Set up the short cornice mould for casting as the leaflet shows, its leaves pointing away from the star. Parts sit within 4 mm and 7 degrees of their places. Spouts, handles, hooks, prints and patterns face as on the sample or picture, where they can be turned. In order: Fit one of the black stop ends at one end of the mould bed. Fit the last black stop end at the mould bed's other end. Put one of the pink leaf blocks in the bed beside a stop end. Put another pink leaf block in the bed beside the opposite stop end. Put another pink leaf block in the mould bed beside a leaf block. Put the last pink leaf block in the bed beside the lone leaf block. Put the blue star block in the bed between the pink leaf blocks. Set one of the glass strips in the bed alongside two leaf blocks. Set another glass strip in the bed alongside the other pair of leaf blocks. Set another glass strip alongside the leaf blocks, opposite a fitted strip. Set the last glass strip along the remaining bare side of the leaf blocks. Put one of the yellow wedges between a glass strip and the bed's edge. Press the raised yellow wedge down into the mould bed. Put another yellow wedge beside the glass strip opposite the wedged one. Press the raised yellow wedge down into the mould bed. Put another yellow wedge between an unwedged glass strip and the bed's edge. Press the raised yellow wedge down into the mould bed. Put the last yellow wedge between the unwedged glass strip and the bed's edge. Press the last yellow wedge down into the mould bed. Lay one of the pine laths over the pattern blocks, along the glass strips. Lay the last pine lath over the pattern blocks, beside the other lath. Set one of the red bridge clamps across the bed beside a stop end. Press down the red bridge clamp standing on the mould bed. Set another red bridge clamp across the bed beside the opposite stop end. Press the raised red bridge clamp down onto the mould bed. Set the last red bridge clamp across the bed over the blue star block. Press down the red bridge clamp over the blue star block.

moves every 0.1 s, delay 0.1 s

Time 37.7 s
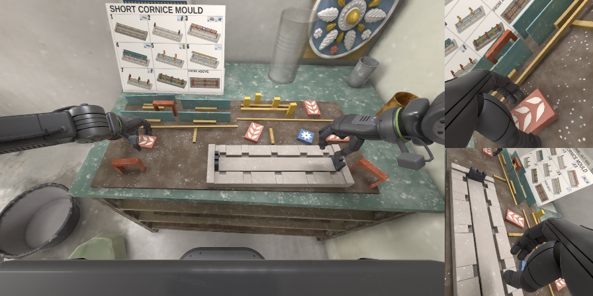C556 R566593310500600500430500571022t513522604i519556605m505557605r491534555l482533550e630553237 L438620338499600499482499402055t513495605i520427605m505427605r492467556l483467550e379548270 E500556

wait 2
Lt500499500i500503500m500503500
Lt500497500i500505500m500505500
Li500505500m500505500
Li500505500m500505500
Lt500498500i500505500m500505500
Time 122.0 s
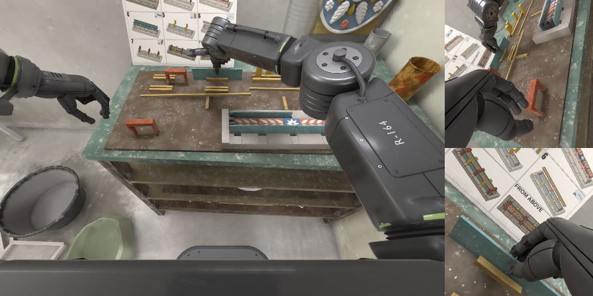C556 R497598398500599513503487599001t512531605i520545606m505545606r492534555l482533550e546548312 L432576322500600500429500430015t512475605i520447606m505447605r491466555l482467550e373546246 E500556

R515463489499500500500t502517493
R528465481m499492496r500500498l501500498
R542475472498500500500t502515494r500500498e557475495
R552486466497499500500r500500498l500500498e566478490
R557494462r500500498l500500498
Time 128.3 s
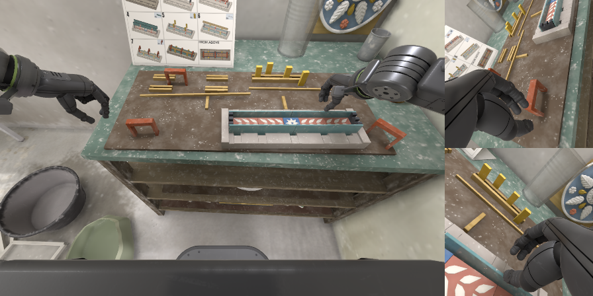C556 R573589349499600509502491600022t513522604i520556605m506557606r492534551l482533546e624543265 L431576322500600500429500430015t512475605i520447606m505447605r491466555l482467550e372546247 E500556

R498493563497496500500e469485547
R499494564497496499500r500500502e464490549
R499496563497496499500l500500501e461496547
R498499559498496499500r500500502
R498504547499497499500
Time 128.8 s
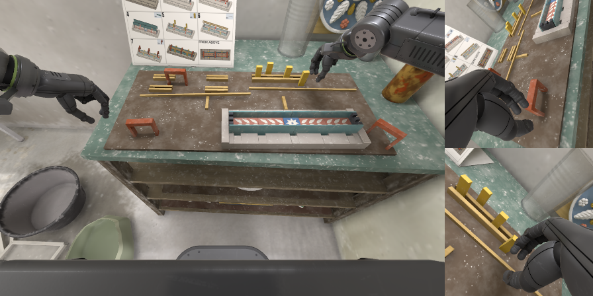C556 R573586376499600502496498600023t513521604i520557605m505557606r492534553l482533549e611538285 L431576322500600500429500430015t512475605i520447606m505447605r491466555l482467550e372546247 E500556

R499508533499498499500r500500502
R500508518r500500501
hold
R501501501501500500500
hold
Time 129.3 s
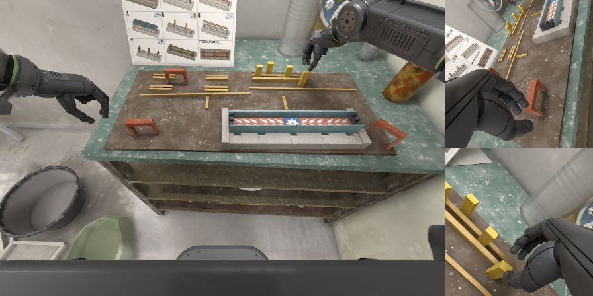C556 R572588390500600499492501600023t513521604i520557605m505557606r492534555l482533550e600540296 L431576322500600500429500430015t512475605i520447606m505447605r491466555l482467550e372546246 E500556

hold
R501506499
R501512499501501500500
R501516499
R501515498
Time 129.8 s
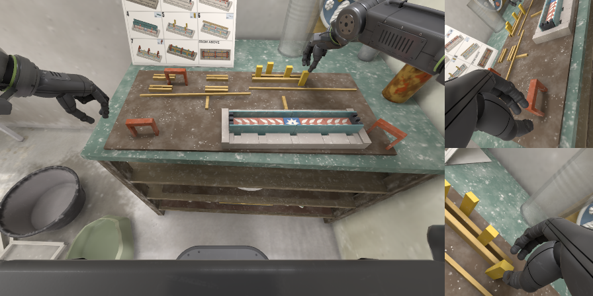C556 R573590390500600500493500600023t513521604i520557605m505557606r492534555l482533550e600541296 L431576322500600500429500430015t512475605i520447606m505447605r491466555l482467550e372546247 E500556

R500510498
hold
R500501499
hold
hold
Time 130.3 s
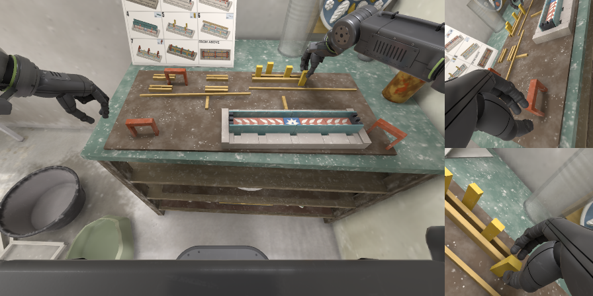C556 R573594390500600501493499600023t513521604i520557605m505557606r492534555l482533550e601543296 L431576322500600500429500430015t512475605i520447606m505447605r491466555l482467550e372546247 E500556

Rt500505500i500496500m500494500
hold
Rt500505500i500496500m500494500
Rt500505500i500496500m500494499
Rt500504500i500496500m500494500
Rt500504500i500496500m500495500
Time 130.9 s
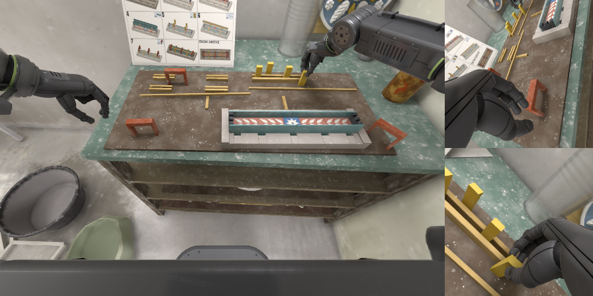C556 R573595390500600501493499600011t513527605i520552605m505550605r492534555l482533550e601543296 L431576322500600500429500430015t512475605i520447606m505447605r491466555l482467550e372546247 E500556

Rt500500499i500495500m500500499
Rt500508498i499498499m500497498
Rt501516495i499495498m499494497r500500498l501500498
Rt502522492i498493497m499490496
R500495499t502519492i499492497m499490495r500500497
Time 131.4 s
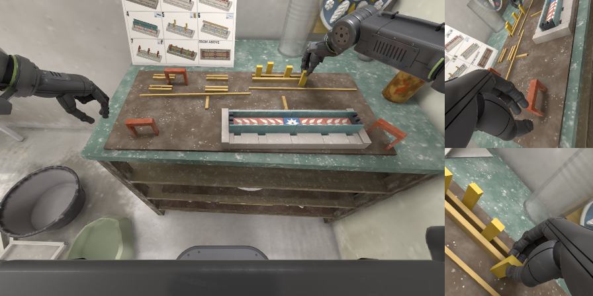C556 R573595390500600501493499600008t512528604i520550605m505548605r492534555l482533549e601543296 L431576322500600500429500430015t512475605i520447606m505447605r491466555l482467550e372546247 E500556

R500486499t502519493i498491497m500489495l500500498
R500478493r500500498
R501474482499501500500r500500498l500500498e511485488
R501476467499502500500e520483480
R501483452498503500500r500500498l501501498e528486471
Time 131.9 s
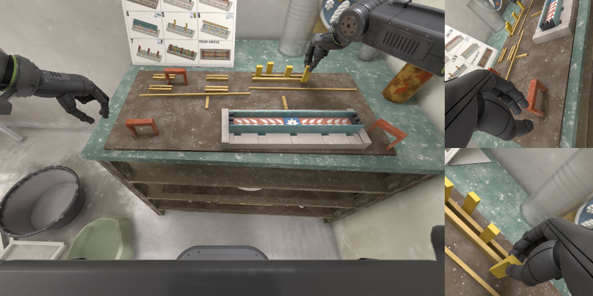C557 R573588386500600500494500600007t513529604i519549605m506548606r492534551l482533546e602540294 L431576322500600500429500430015t512475605i520447606m505447605r491466555l482467550e372546246 E500556

R501489442497503500500e532493465
R501492438497503500500r500500498l500501498e531497463
R501494438497503500500e528499463
R500496439497503501500e525500463
R500500447497502501500r500501499l500501499
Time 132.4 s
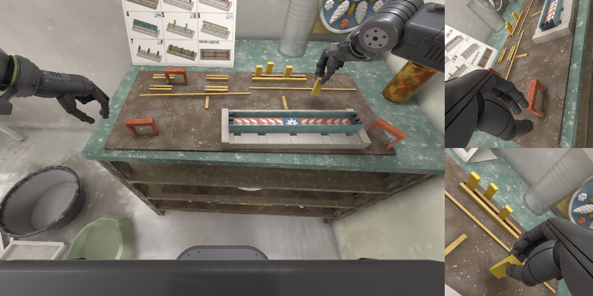C556 R573583362501600498499502600007t513529604i519549605m506548606r492534549l482534544e616536279 L431576322500600500429500430015t512475605i520447606m505447605r491466555l482467550e372546247 E500556

R500506460497502500500
R501508474
R500506487
Rm498489494r499501499
hold
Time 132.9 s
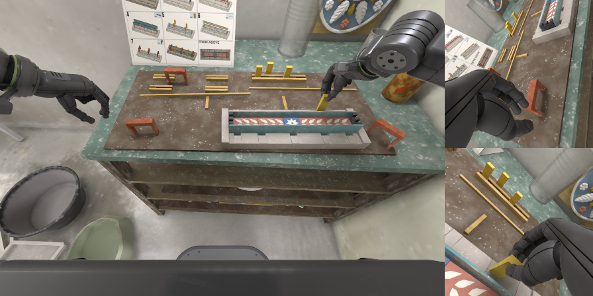C556 R573585348500600495501505600007t513529604i519549605m506548606r492535548l482535543e622538269 L431576322500600500429500430015t512475605i520447606m505447605r491466555l482467550e372546247 E500556

hold
hold
R501501497501497501500
R501502494502493502500
R502503493502491503500
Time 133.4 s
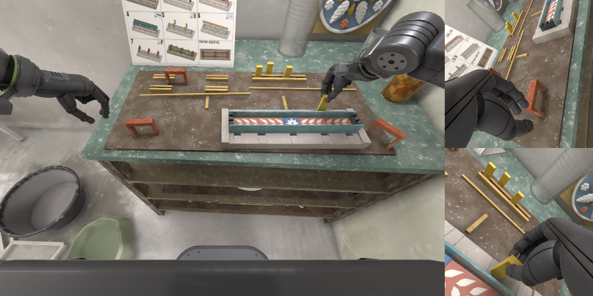C556 R573585348500600495499505600007t513529604i519550605m504548605r491535547l482535543e622538268 L431576322500600500429500430015t512475605i520447606m505447605r491466555l482467550e372546247 E500556

R501504493502492503500
R501505494502495502500
R500505495
hold
hold
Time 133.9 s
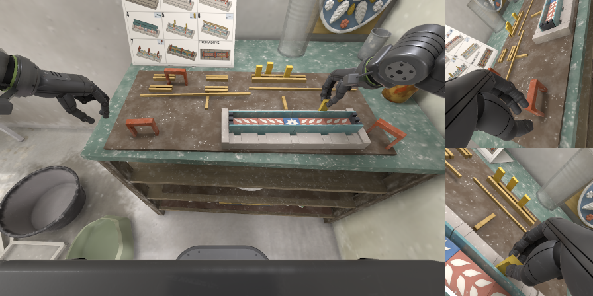C556 R573587345497600498490502599007t513529604i519550605m504548605r491535547l482535543e624541264 L431576322500600500429500430015t512475605i520447606m505447605r491466555l482467550e372546247 E500556

hold
R500502498500499500500
R500505498500498500500
R500508498t500519492m500490495r500501499
R500510499
R500508499
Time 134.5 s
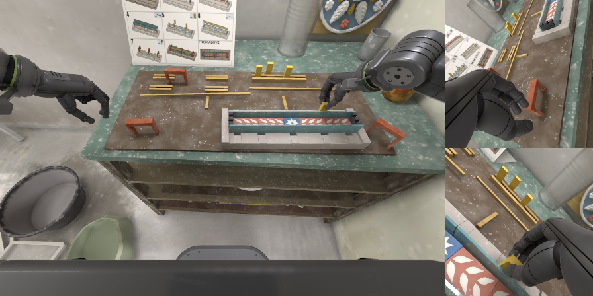C556 R573589345497600498488502599007t513529604i519550605m504548605r491536547l482535543e625542264 L431576322500600500429500430015t512475605i520447606m505447605r491466555l482467550e372546247 E500556

hold
hold
hold
R500504499t500509497i500495498m500495498
Rt500501500i500500501m500499500
Rt500499500i500501500m500501500
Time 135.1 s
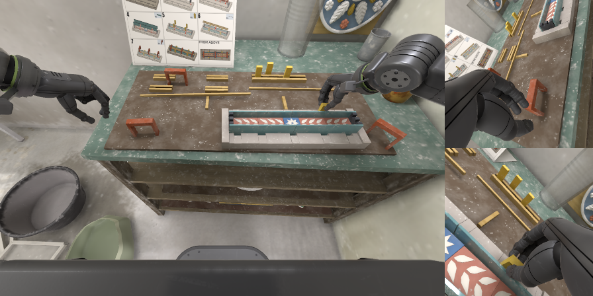C556 R573591345497600498488501599007t512529604i519549605m504548605r491536547l482535543e625542264 L431576322500600500429500430015t512475605i520447606m505447605r491466555l482467550e372546247 E500556

Rt500499500i500502500m500502500
Rt500499500i500503500m500503500
R500498499t500498500i500503500m500503500
R500493499t500494500i500505500m500507500r500499503l500499503
R500488499
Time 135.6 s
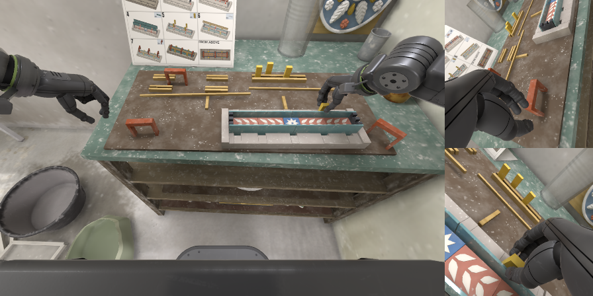C556 R573591345497600498488502599014t512526605i519553606m504551605r491536547l482535543e625542264 L431576322500600500429500430015t512475605i520447606m505447605r491466555l482467550e372546247 E500556

R500485499m501505500r500498506l501498505
R500486500i501502500m501502500r500500503l500500503
R500491504t501500500r500500503
R499496508r500500502l500500501
R499499511l500500501
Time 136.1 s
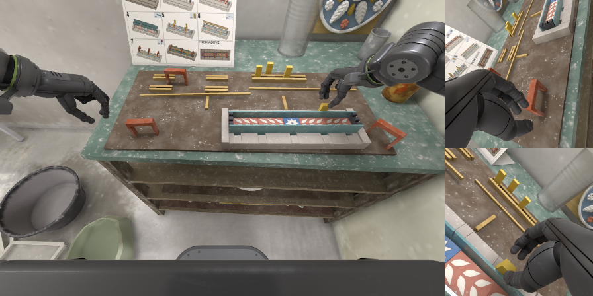C556 R573586345497600498488502599023t512521604i520557606m505557605r491535552l482534548e624541264 L431576322500600500429500430015t512475605i520447606m505447605r491466555l482467550e372546247 E500556

R499501511r500500502
R500504507l500500501
R500507503r500500501
R500510500r500499501
R501512499
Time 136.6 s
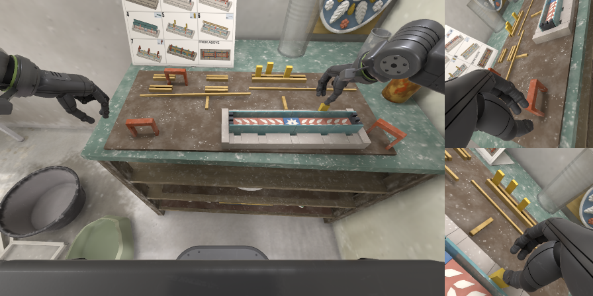C556 R572587350497600498488502599023t513522604i520557606m505557605r491534555l481534549e623541267 L431576322500600500429500430015t512475605i520447606m505447605r491466555l482467550e372546247 E500556

R501515500
R501516500t499500500
R501513500
hold
hold
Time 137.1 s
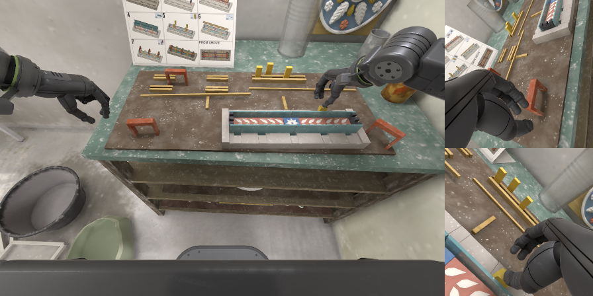C556 R572590350497600498488502599023t512522604i520557606m505557605r491534556l481534549e623542269 L432576322500600500429500430015t512475605i520447606m505447605r491466555l482467550e373546248 E500556

Rt500500501
hold
R502509500
R502502500
R502493501t501500502e501495497
R499485507502501500500
R496478516502502500500
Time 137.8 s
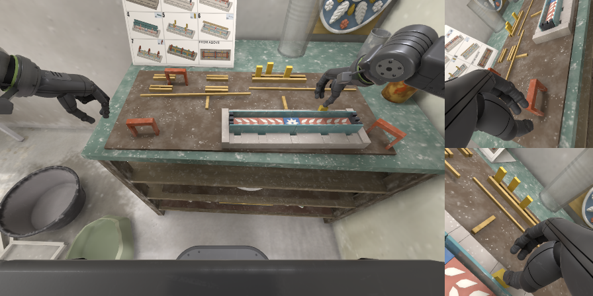C556 R572589350497600497488503599023t513521605i520557606m505557605r491534556l481534549e623541268 L431576322500600500429500430015t512475605i520447606m505447605r491466555l482467550e372546247 E500556

R491482530501503499500t500500499
R487491545501504499500
R485498554501505499500e467491546
R484501557501505499500e463492545
R484502557502505499500e459496545
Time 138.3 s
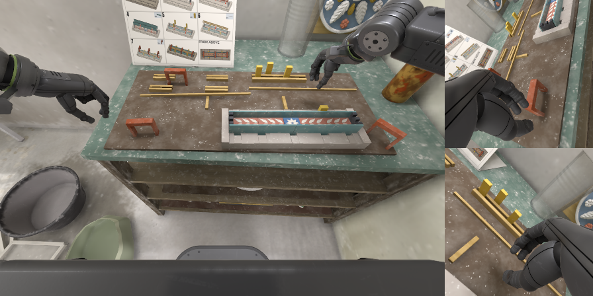C556 R569584365498600498493502600023t513522605i520557606m505557605r491534556l481534549e615537280 L431576322500600500429500430015t512475605i520447606m505447605r491466555l482467550e372546247 E500556

R484502557502505499500e456500542
R484503555502505499500
R485506551502505499500
R488510540
R492512528501503499500
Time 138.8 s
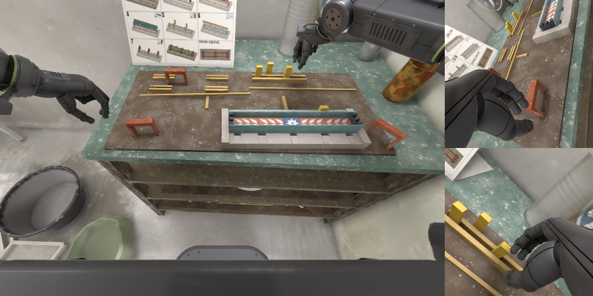C556 R562585387499600499499501600023t513521605i520557606m505557605r491534556l481534549e596537298 L431576322500600500429500430015t512475605i520447606m505447605r491466555l482467550e372546247 E500556

R496508514
R499504505
hold
hold
R501500499
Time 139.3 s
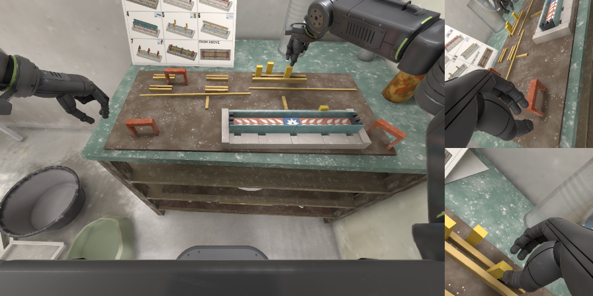C556 R560588397500600499503501600023t513521605i520557606m505557605r491534556l481534549e588540304 L431576321500600500429500430015t512475605i520447606m505447605r491466555l482467550e372546246 E500556

hold
hold
R501505499501500500500
R502512499
R502516499
R501515499
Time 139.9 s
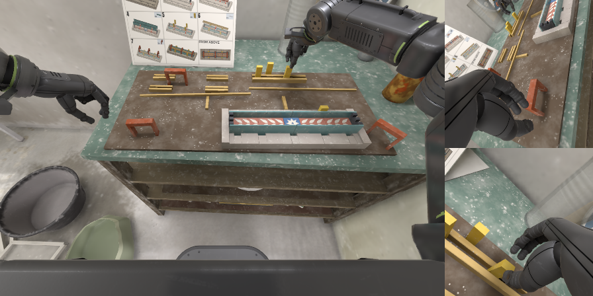C556 R560591397500600500503500600023t513521605i520557606m505557605r491534556l481534549e588541304 L431576322500600500429500430015t512475605i520447606m505447605r491466555l482467550e372546247 E500556

R501510498
hold
hold
hold
Rt500503500i500496500m500497500l501499501
Rt500505500i500494500m500495500
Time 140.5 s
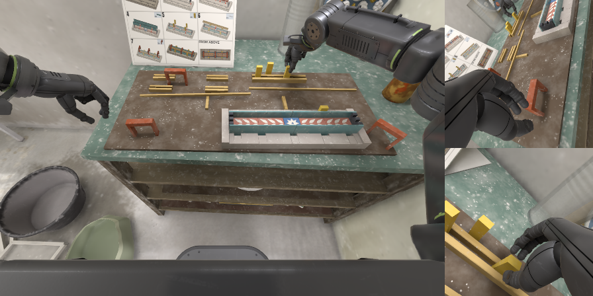C556 R560595397500600500503500600023t513521605i520557606m505557605r491534556l481534549e589543303 L431576322500600500429500430015t512475605i520447606m505447605r491466555l482467550e372546246 E500556

Ri500494500m500495500
Rt500505500i500494500m500495500
Rt500504500i500494500m500495500
Rt500504500i500494500m500495500
Rt499500500i500498500m500495500
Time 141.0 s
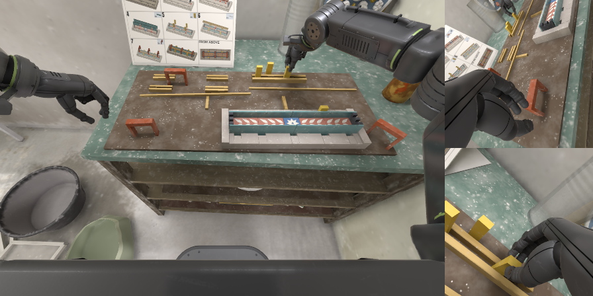C556 R560594397500600500503500600010t513527605i520549606m505550606r492534556l482533550e589543303 L431576322500600500429500430015t512475605i520447606m505447605r491466555l482467550e372546246 E500556

Rt500506498i499496498m500498499
Rt501514495i498493497m500496497r500500498l500500498
Rt502522492i498491496m499494496
R500498499i498490496m499492496r500500497l501500498
R500490499m499491496l501500498
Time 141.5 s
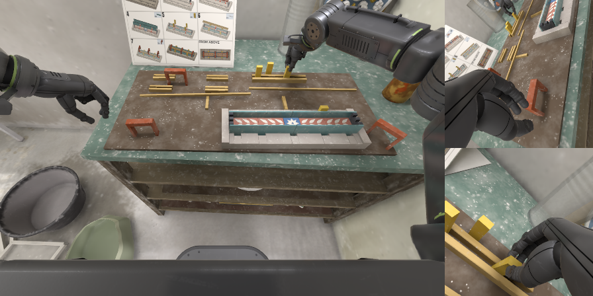C556 R560594397500600500503500600007t513528604i520548606m505549605r492533554l482533549e589543303 L431576322500600500429500430015t512475605i520447606m505447605r491466555l482467550e372546246 E500556

R500479499r500500498
R501466499r500500498l500500498e497484499
R501458496r500500498l500500498e499479496
R503456483
R506461467501499500500r500500498l500500498
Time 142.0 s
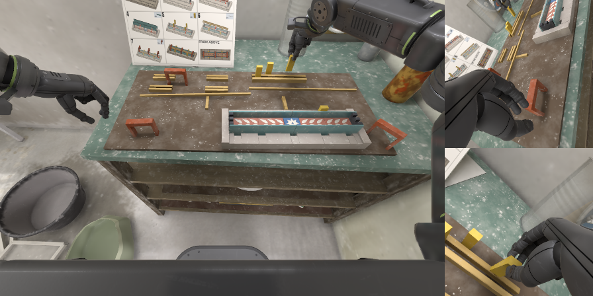C556 R560583396500600501503499600007t512529604i520547606m505548605r492533551l482533546e589538303 L431576321500600500429500430015t512475605i520447606m505447605r491466555l482467550e372546246 E500556

R510473451
R512485442
R512494437501500500500t503519492r500501498l500501499e545494459
R512499436e542498457
R512500435500499500500e539502456
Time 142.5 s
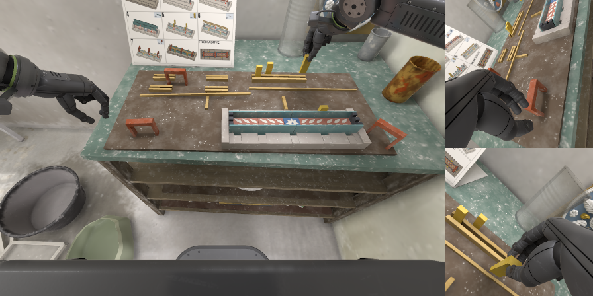C556 R564573374500600503502497600007t513529604i520548606m505548605r492534549l482534544e605531289 L431576322500600500429500430015t512475605i520447606m505447605r491466555l482467550e372546247 E500556

R512500435500499500500e535507456
R511500435e533512455
R511501436500499501500e529514454
R511502437
R511505438500499500500
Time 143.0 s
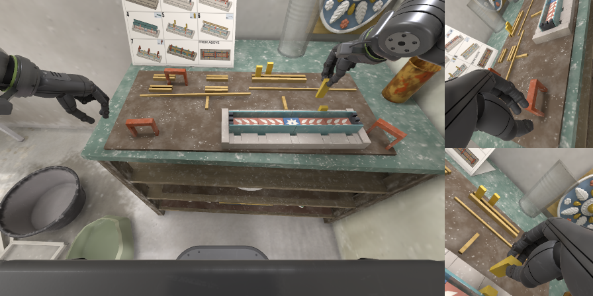C556 R569574347500600505501495600007t513529604i521548606m505548605r492534548l482534543e621534269 L431576322500600500429500430015t512475605i520447606m505447605r491466555l482467550e372546247 E500556

R510514444
R508523454
R505529469
R503528482
R501519492
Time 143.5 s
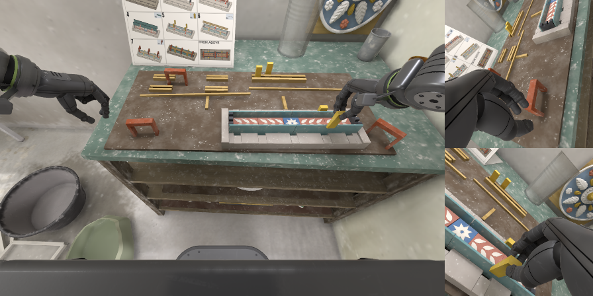C556 R572582327500600505501495600007t513529604i521548606m505548605r492534548l482534543e629544251 L431576322500600500429500430015t512475605i520447606m505447605r491466555l482467550e372546247 E500556

hold
hold
hold
R501503502502502500500
R501505506503504500500
R501507506
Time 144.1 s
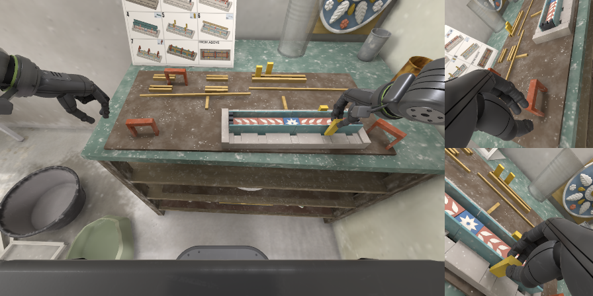C556 R573585326500600505501495600007t513529604i521548606m505548605r492534548l482534543e629546250 L431576322500600500429500430015t512475605i520447606m505447605r491466555l482467550e372546247 E500556

R500506505501502500500
Rt503519493i497489496r500501499l500501499
R500501500
hold
hold
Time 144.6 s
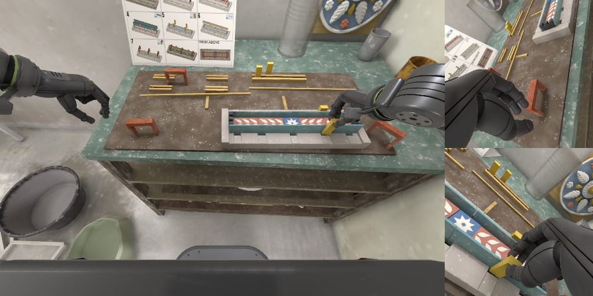C556 R573588328501600507504493600007t513529604i520548606m505548605r492535547l482535543e629546251 L431576322500600500429500430015t512475605i520447606m505447605r491466555l482467550e372546247 E500556

R500502500500500501500r499501500
R500504500500499501500
R500508500
R500510499
R500509499
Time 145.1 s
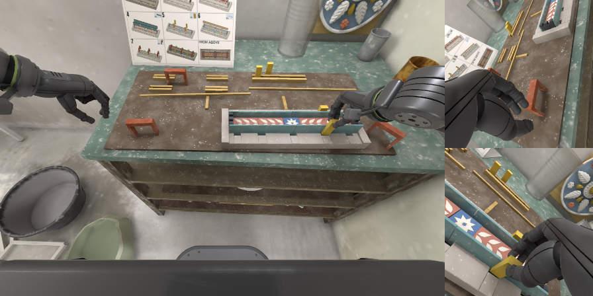C556 R573589328500600507504493600007t513529604i519548606m505548605r491536547l482535542e629546251 L431576322500600500429500430015t512475605i520447606m505447605r491466555l482467550e372546247 E500556

hold
hold
hold
Rt502514495i499491497m500494497
R501504499t501505499i500497499m500498499
Rt500499500i500501500m500501500
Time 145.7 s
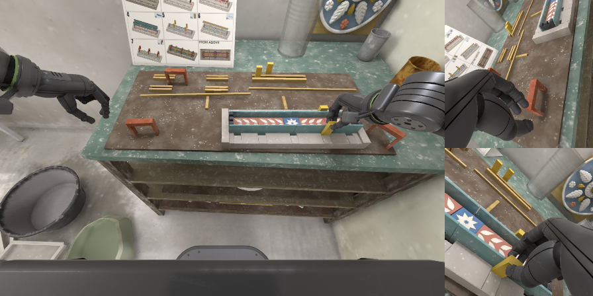C556 R573590329500600507503493600007t513529604i520548606m505548605r491536547l482535542e629547251 L431576322500600500429500430015t512475605i520447606m505447605r491466555l482467550e372546247 E500556

Rt500499500i499501500m500501500
Rt500498500i499502500m500502500
R500499498t500498500i499502500m500502500
R500493498t500495500i500507500m500505500r500500501l500500501
R500487499t500495500i500507499m500506500r501498503l501498502
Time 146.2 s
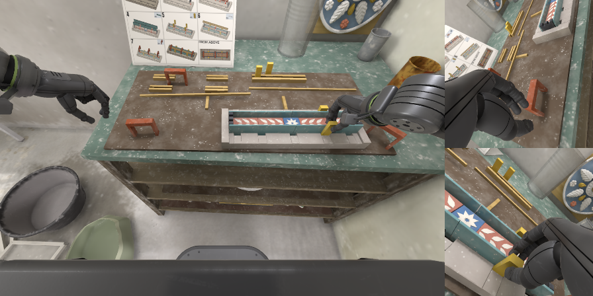C556 R573591328500600507503493600013t513526604i519551606m505551605r491536547l482535542e629547251 L431576322500600500429500430015t512475605i520447606m505447605r491466555l482467550e372546247 E500556

R500485499i501506499r500499505l500499503
R500485500r500499503l501499505
R500490504i501501500r500500502l500499504
R500495508r500500502
R500499511l500499502
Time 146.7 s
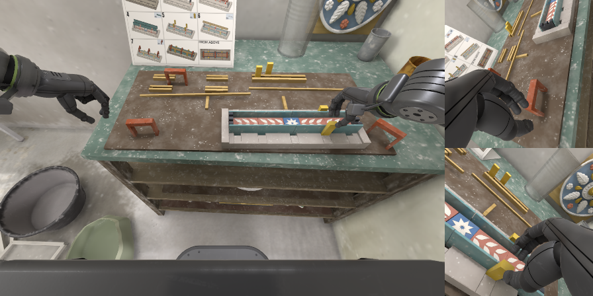C556 R573586329500600507503493600023t513521604i520558605m505557605r492534552l482533548e629546251 L431576322500600500429500430015t512475605i520447606m505447605r491466555l482467550e372546247 E500556

R501501510r500500502
R501506506r500500502
R500511502l501500501
R500514500r500500502
R500516499
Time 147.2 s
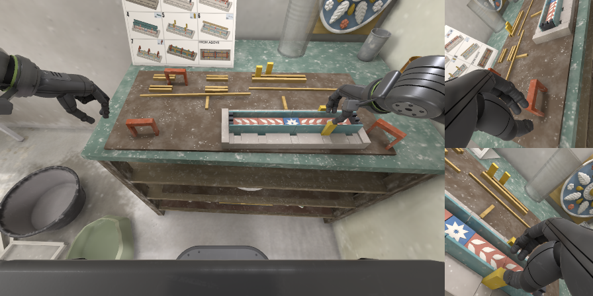C556 R573588333500600507503493600022t513522604i520557605m505557605r492534555l482532550e628545254 L431576322500600500429500430015t512475605i520447606m505447605r491466555l482467550e372546247 E500556

R501514500
hold
R501510500
Rt502496502
hold
R501508500t502495502
R501500501t503494502
